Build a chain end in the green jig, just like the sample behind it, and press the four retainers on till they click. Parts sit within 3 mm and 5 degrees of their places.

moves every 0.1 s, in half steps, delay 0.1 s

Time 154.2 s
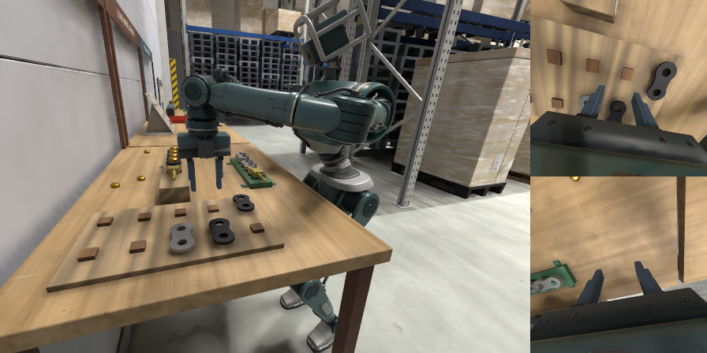C520 R448538554500600500473500596055e495515603 L468555376501600501594499534048e541510365

L480504400497500501500
L481508407
L483518424
L487528448
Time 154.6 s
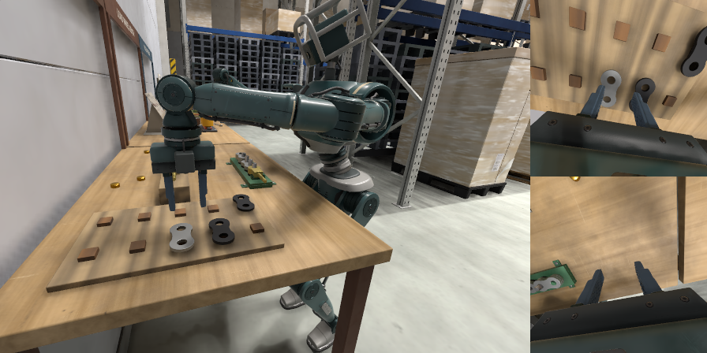C520 R448538554500600500473500596055e495515603 L464557355501600501594499534048e538509367

L492532474
L497524492
hold
hold
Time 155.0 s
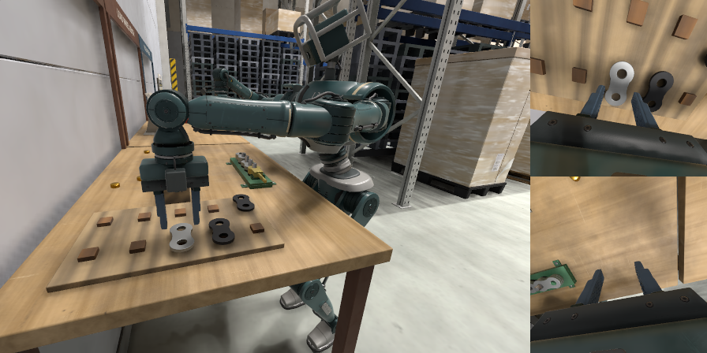C520 R448538554500600500473500596055e495515603 L463563350501600500594499534048e534511370

L499500502
hold
hold
L499516502
L498532504499500502500
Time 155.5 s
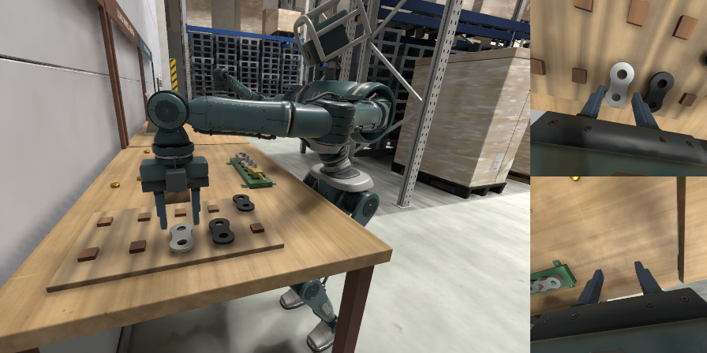C520 R448538554500600500473500596055e495515603 L462563350500600500594500534048e534511370

L498534504
L500528500
L500516500
hold
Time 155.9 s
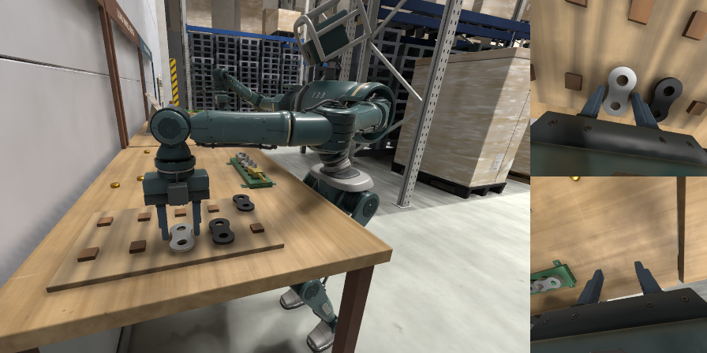C520 R448538554500600500473500596055e495515603 L462570350500600500594500534048e535515369

L500500500
L501500498500500500460
L500500500500500500460
L500500500500500500460
L500500500500500500462
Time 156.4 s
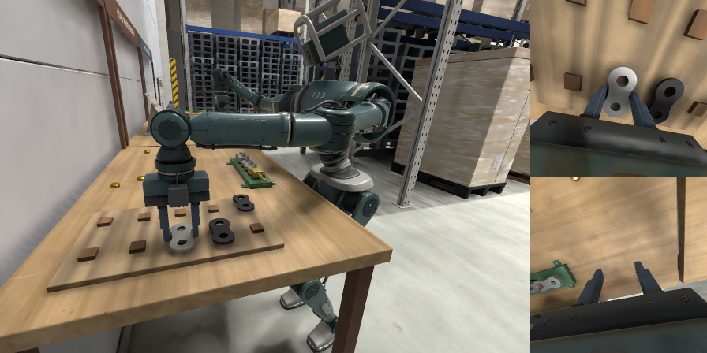C520 R448538554500600500473500596055e495515603 L462570350500600500594500534038e535515369

hold
hold
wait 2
L500480500
L501460507
